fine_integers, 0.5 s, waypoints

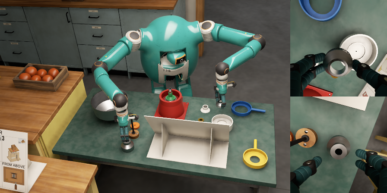R 600 -345 847, 0 0 -100, 100 -8 0, 64, tips 0 -41 145, 12 40 146, -12 40 146. L 474 215 868, 0 1 -100, 100 -1 0, 47, tips 0 32 145, 12 -32 146, -12 -32 146. Base. Camera 1942 -259 2101, -80 3 -60, 10 99 -9
59983,-34519,84707,23103,21256,-7,6447,0,-4126,14530,1151,4020,14620,-1152,4040,14636,47357,21455,86817,-22313,-22036,-178,4699,0,3219,14473,1152,-3188,14611,-1152,-3190,14609,0,0,0

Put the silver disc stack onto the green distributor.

59969,-34532,84644,23106,21258,-13,6428,0,-4141,14521,1152,3987,14601,-1152,4008,14635,38984,4968,93105,-21566,-22744,-41,3244,0,549,13590,1151,-941,14031,-1151,-951,14033,-10,-5,0
